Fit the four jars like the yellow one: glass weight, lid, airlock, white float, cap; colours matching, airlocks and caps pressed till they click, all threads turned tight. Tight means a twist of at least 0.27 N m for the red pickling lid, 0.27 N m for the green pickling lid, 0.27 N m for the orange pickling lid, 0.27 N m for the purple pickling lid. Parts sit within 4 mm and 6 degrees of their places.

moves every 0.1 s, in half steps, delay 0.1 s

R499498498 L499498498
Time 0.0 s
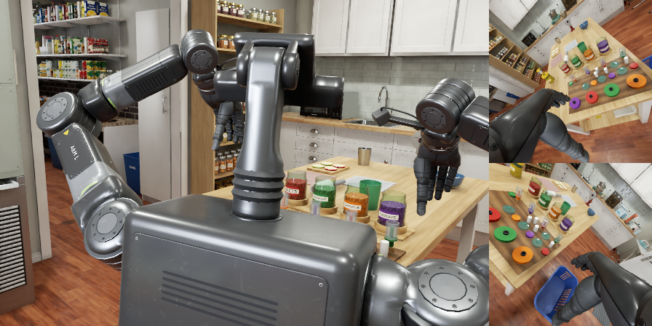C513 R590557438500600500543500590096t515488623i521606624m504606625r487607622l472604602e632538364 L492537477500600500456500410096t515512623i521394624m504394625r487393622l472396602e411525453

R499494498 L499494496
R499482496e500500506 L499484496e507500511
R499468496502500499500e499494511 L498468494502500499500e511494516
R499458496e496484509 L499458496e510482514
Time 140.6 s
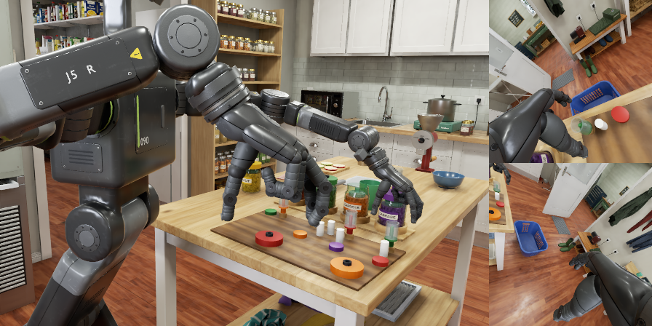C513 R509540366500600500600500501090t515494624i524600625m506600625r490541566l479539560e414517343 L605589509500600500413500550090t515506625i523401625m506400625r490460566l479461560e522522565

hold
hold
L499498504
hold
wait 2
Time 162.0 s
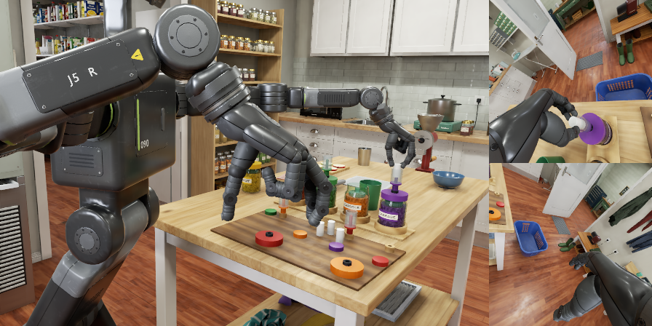C513 R509540366500600500600500501090t515494624i524600625m506600625r490541566l479539560e415519343 L621562552498600500401498513017t515471624i524440626m507439625r490458556l478459551e521515568

L498494501t500502500i500497500m500497500
L493480498t500508500i500490500m500491500r500500503l500500502
L486454493500504500500t500513500i500485500m500487500r500501504l500501503
L470462479502510499500t500516500i500483499m500483500r500503505l501502506e480478532
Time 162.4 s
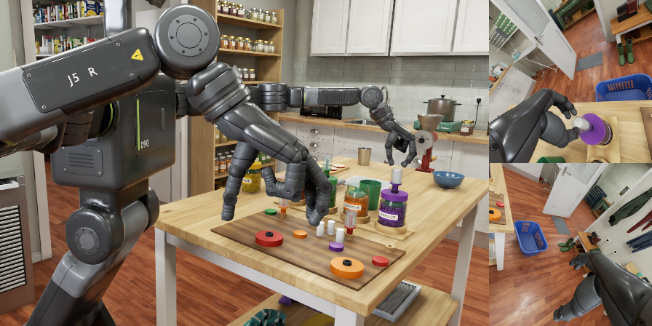C513 R509540366500600500600500501090t515494624i524600625m506600625r490541566l479539560e415519343 L621559552498600500401498514029t515476624i524432626m507432625r490458558l478459552e521514569

L443504457499518498500t500510500r500501506e468494558
L422548442499524498500l500500503
L415572438499526498500r500499503l500500502
L416576436498528499500r500500502l500500502
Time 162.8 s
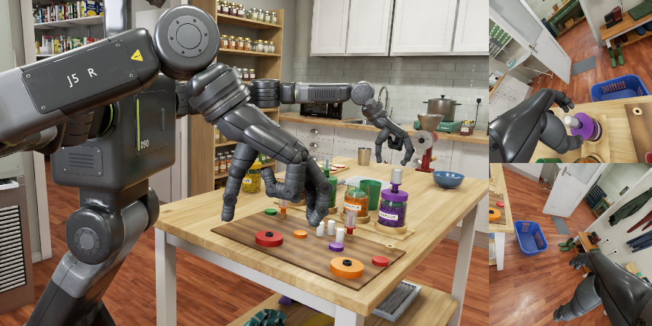C513 R509540366500600500600500501090t515494624i524600625m506600625r490541566l479539560e415520343 L611561544499600501403499524055t515488624i524418625m507418625r490460564l479461557e515514579

L414582436498528501500
L416580436498526501500
L416578436500526500500
L416582434500526500500
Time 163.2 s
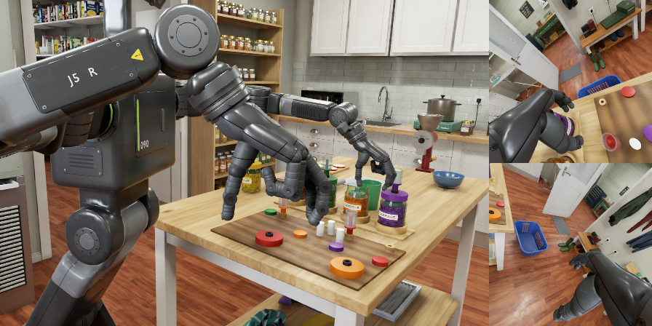C513 R509540366500600500600500501090t515494624i524600625m506600625r490541566l479539560e415520343 L594577531500600500409500542056t515488624i524418625m507417625r490460566l479461559e509520587

L416580436498526501500e491524506
L419576439498526501500e496522501
L427568445500524500500e501520496
L442560456500520500500e504520493
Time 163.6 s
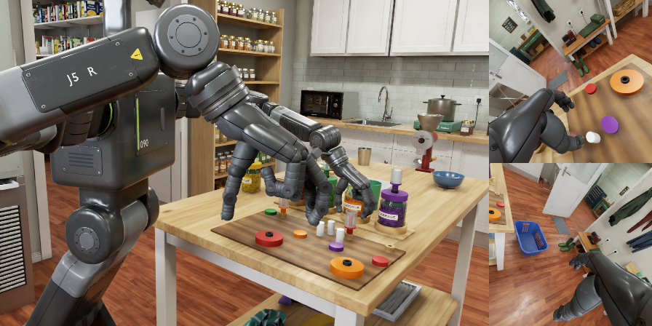C513 R509540366500600500600500501090t515494624i524600625m506600625r490541566l479539560e415519343 L577593518500600500419500559056t515488624i524418625m507417625r490460566l479461559e507525589

L463548471498512501500
L477536483498506501500
L492514494
hold
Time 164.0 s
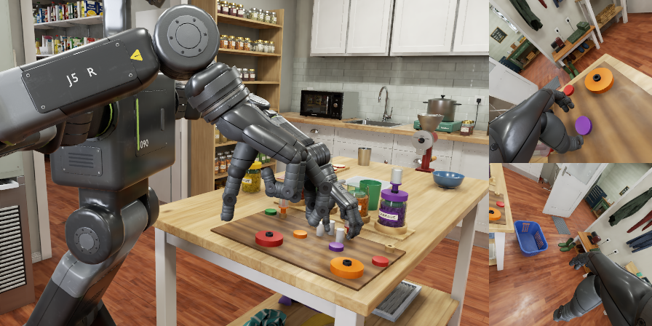C513 R509540366500600500600500501090t515494624i524600625m506600625r490541566l479539560e415519343 L568604511500600500425500566056t515488624i524418625m507417625r490460566l479461559e508529587

L501498502500500500500
hold
L499502502
L499514502
L499526502
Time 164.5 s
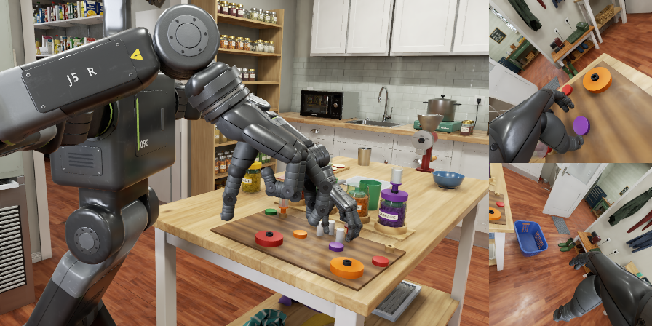C513 R509540366500600500600500501090t515494624i524600625m506600625r490541566l479539560e415519343 L568605511500600500425500567056t515488624i524418625m507417625r490460566l479461559e508529587

L501532502
L501530502
L500522500
L498514501
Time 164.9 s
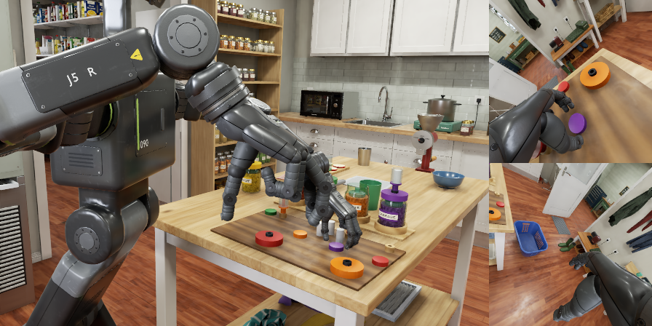C513 R509540366500600500600500501090t515494624i524600625m506600625r490541566l479539560e415519343 L568612511500600500425500567056t515488624i524418625m507417625r490460566l479461559e508532586

hold
hold
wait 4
L501498502
hold
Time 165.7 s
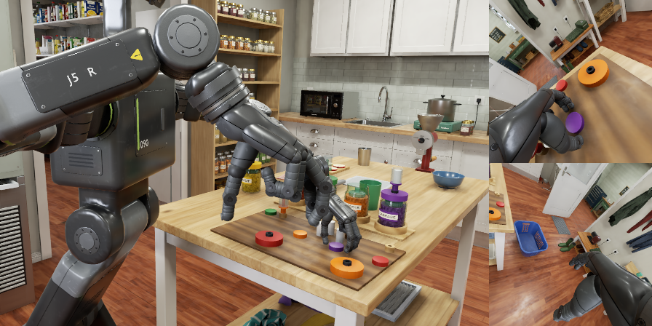C513 R509540366500600500600500501090t515494624i524600625m506600625r490541566l479539560e415519343 L568613511500600500425500567056t515488624i524418625m507417625r490460566l479461559e508533585

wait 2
L499500502
hold
L499502502
L498502501
